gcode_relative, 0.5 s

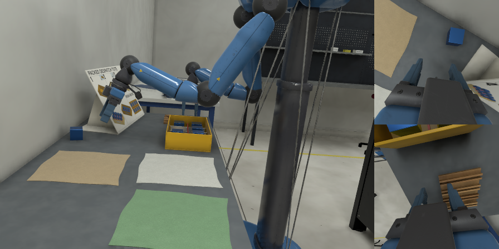R 307 -243 862, 0 0 -100, 100 1 0, 53. L 646 136 905, 40 13 -91, 30 -95 0, 69. Base. Camera 347 1302 1193, -2 -97 -25, -100 0 7

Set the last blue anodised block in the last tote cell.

T2 G91 G1 X91.7 Y-11.1 Z-16.3 A-0.1 B-0.2 C3.1 S68.7
